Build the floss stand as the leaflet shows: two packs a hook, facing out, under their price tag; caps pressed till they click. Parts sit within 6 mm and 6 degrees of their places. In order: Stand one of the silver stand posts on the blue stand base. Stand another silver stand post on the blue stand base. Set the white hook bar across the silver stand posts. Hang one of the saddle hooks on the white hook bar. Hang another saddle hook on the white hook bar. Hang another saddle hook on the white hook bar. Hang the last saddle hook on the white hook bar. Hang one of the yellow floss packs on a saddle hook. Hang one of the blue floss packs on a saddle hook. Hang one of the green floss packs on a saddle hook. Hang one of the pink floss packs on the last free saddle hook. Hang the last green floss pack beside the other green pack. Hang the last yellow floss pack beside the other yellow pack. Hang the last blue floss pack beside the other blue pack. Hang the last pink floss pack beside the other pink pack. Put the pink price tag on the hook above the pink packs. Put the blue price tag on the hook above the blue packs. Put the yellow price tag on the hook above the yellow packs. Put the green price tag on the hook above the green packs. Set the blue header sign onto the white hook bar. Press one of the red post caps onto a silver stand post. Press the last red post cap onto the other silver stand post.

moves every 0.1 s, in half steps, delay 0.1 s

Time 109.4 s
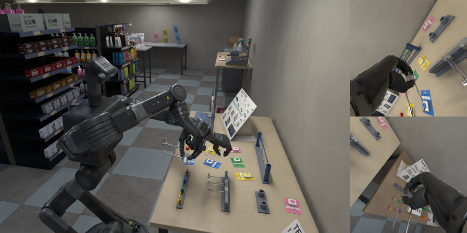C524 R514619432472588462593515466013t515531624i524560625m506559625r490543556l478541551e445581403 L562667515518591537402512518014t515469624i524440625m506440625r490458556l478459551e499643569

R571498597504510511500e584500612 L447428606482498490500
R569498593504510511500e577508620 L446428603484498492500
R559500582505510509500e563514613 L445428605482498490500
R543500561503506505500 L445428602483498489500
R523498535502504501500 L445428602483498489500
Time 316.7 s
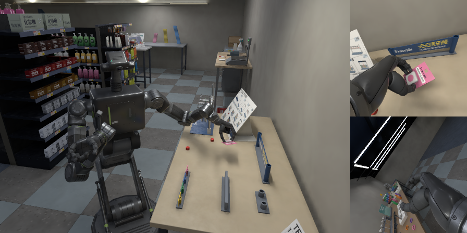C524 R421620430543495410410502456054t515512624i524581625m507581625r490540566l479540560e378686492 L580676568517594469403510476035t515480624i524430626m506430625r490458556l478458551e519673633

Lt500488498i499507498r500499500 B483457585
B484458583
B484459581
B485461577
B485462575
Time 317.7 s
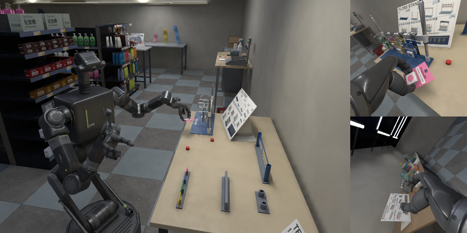C524 R453620441584495445445502416054t515512624i524581625m507581625r490540566l479540560e386686472 L519676641531594482429510430035t514480624i524430625m506430625r490457556l478458551e431674667

B493484532
B495489522
B497494512
hold
hold
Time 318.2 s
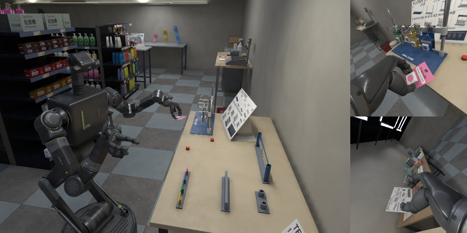C524 R458620445588495453453502412054t515512624i524581625m507581625r490540566l479540560e388686469 L506676650532594485436510424035t514480624i524430625m506430625r490457556l478458551e413674667

hold
hold
hold
L495498503493496489500
L490500512486492476500
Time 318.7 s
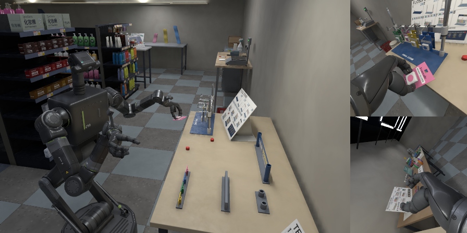C524 R459620445588495453453502412054t515512624i524581625m507581625r490540566l479540560e388686469 L506676650532593485436510424035t514480624i524430625m506430625r490457556l478458551e413674667

L484502520479488462500
L480500525474484453500t502488498
L477502528471482448500
L479504529469482446500e413562411
L488508534469482446500e429552406
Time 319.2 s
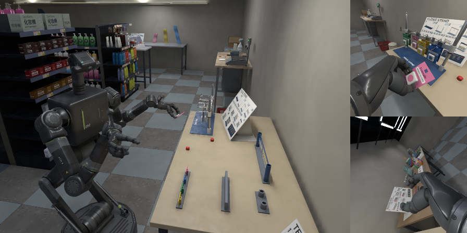C524 R458620445588495453453502412054t515512624i524581625m507581625r490540566l479540560e388686469 L503676655565571473450514414035t514480624i524430625m506430625r490457556l478458551e396688654

L500510541471482448500e455546409
L523516557471480448500e492538421
L547522572471482450500e528530443
L568526584476484457500e560516474
L581528587481486466500
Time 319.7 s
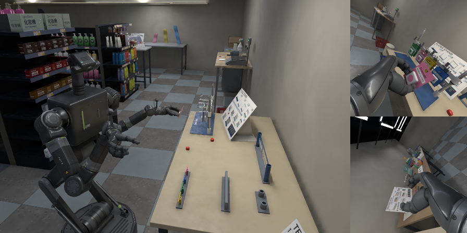C524 R458620445588495453453502412054t515512624i524581625m507581625r490540566l479540560e389686469 L509679670592527473470508405035t515480624i524430625m506430625r490457556l478458551e388699634

L588526588483488473500
L590526586485490477500
R500500497 L588524585488492480500
L585522580488492483500
L569516564491492485500
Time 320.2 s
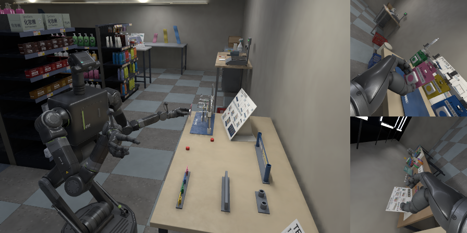C524 R459620445588495453453502412054t515512624i524581625m507581625r490540566l479540560e388686469 L531686693598502479479500402035t515480624i524430625m506430625r490457556l478458551e409696641

L549508545493494489500
L527500524
hold
hold
hold
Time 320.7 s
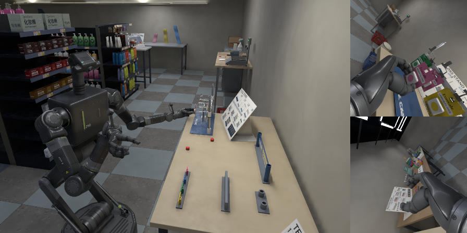C524 R459620445588495453453502412054t515512624i524581625m507581625r490540566l479540560e388686469 L540688701598495482482498402035t515480624i524430625m506430625r490457556l478458551e420689649

hold
L508486496
L519476495
L525468492
L525470492502498501500
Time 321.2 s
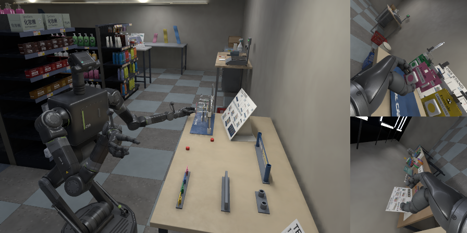C524 R459620445588495453453502412054t515512624i524581625m507581625r490540566l479540560e388686469 L542685701598495482482497402035t515480624i524430625m506430625r490457556l478458551e422689648

L523478493
L521490494
L519500495
L519500495
L519502495
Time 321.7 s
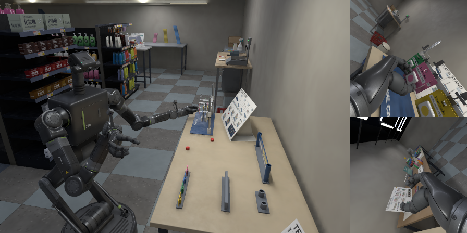C524 R459620445588495453453502412054t515512624i524581625m507581625r490540566l479540560e388686469 L548682700598496483483498402035t515480624i524430625m506430625r490457556l478458551e429687645

L518502494
L521502494
L525498492
L526498493
L521498494
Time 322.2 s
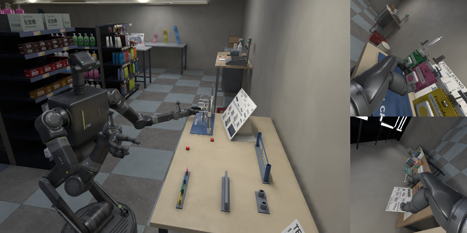C524 R459620445588495453453502412054t515512624i524581625m507581625r490540566l479540560e388686469 L554683699598496483483498402035t515480624i524430625m506430625r490457556l478458551e434685645

L511500496
hold
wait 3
Lt501491499i499505499
Lt500497500i500502500m500501500
Lt500501500i500499500m500499500
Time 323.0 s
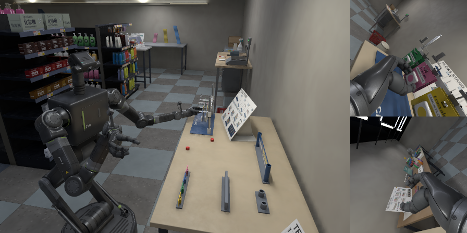C524 R459620445588495453453502412054t515512624i524581625m507581625r490540566l479540560e388686469 L556683698598496483483498402035t514480624i524430625m506430625r490457556l478458551e437683645

Lt500501500i500498500m500498500
Lt500501500i500498500m500498500
Lt500502500i500498500m500497500
Lt500505500i500493500m500494500r500501501l500501501
Lt501506500i500491500m500492500r500500503
